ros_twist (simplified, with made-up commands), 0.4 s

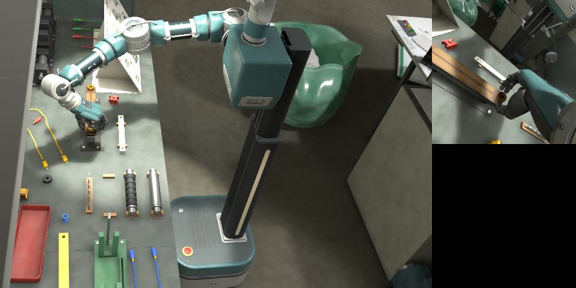R 546 -5 96, -1 -1 -100, -100 -4 1, 33, tips 15 23 124, 23 71 126, 6 71 126, -10 40 66, -22 40 59. Base. Camera 574 1259 1389, -25 -65 -72, -97 18 18

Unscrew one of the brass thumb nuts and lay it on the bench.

twist: {linear: {x: 0.000, y: 0.000, z: -0.002}, angular: {x: 0.00, y: 0.00, z: -0.07}}
gripper: {position: 0.033}
thumb: {thumb_x: 0.000, thumb_y: 0.000, thumb_z: 0.000}
index: {index_x: 0.000, index_y: 0.000, index_z: 0.000}
middle: {middle_x: 0.000, middle_y: 0.000, middle_z: 0.000}
ring: {ring_x: 0.000, ring_y: 0.000, ring_z: 0.000}
little: {little_x: 0.000, little_y: 0.000, little_z: 0.000}
cmd_vel: {linear: {x: 0.000, y: 0.000}, angular: {z: 0.000}}
